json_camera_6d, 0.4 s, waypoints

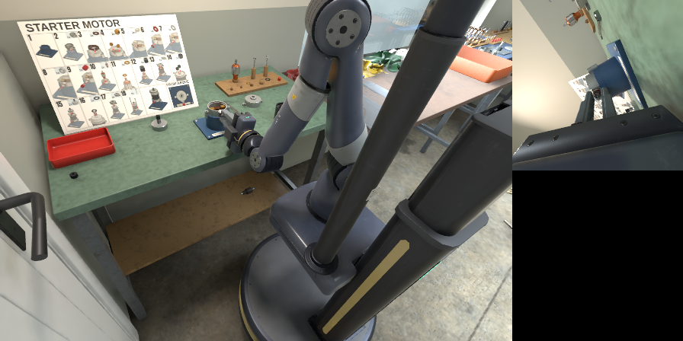R -97 -167 797, -55 -61 57, -28 78 57, 16. Base. Camera 1353, 9 -72 -69
{"arm": {"position": [-0.097, -0.167, 0.797], "rotation": [0.786, -0.159, 0.598, -0.276, 0.775, 0.568], "gripper": 0.016}, "base": [0.000, 0.000, 0.000]}

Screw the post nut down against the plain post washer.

{"arm": {"position": [-0.097, -0.167, 0.797], "rotation": [0.768, -0.636, 0.067, 0.317, 0.469, 0.824], "gripper": 0.007}, "base": [0.000, 0.000, 0.000]}
